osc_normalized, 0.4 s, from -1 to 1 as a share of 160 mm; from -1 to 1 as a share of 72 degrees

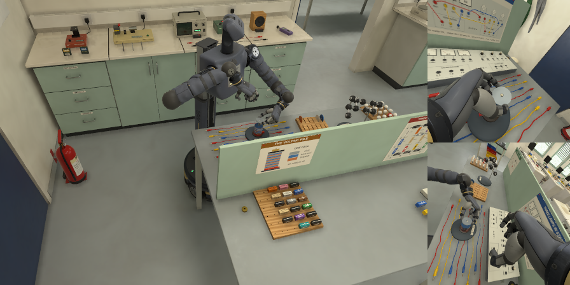R 358 -210 349, -6 9 -99, 84 54 0, 40, tips 15 9 116, 15 85 117, 7 43 74, -10 40 66, -22 39 60. L 386 -53 129, -61 -56 -56, -68 74 0, 29, tips 15 -16 124, 15 -76 125, 6 -45 65, -10 -42 58, -22 -41 53. Base. Camera 1008 -1283 1238, -45 56 -70, 76 65 3

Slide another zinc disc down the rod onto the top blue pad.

[0.000, 0.000, 0.000, 0.000, 0.000, 0.000, 0.16, 0.000, 0.000, 0.000, 0.000, 0.000, 0.000, 0.000, 0.000, 0.000, 0.000, 0.000, 0.000, 0.000, 0.000, 0.000, 0.000, 0.002, 0.023, 0.000, 0.000, 0.000, 0.71, 0.000, 0.000, 0.000, 0.000, 0.000, 0.000, 0.000, 0.000, 0.000, 0.000, 0.000, 0.000, 0.000, 0.000, 0.000, 0.000, 0.000, 0.000]
